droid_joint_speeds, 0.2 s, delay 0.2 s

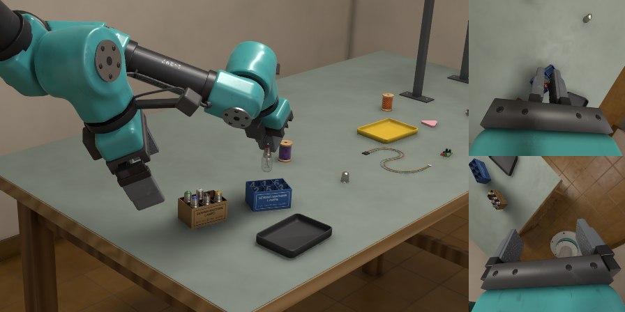R joints -3 10 131 -47 17 -120, 535 -286 246, 46 12 -88, -27 -93 -26, 94. L joints -21 76 41 -52 61 -102, 899 25 127, 42 30 -86, 59 -81 0, 13. Camera 214 -1195 675, 41 83 -39, 90 -43 4

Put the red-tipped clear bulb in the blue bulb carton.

[0.00, 0.00, 0.00, 0.00, 0.00, 0.00, 0.00, 0.03, 0.07, 0.03, -0.05, -0.09, 0.08, 0.90]
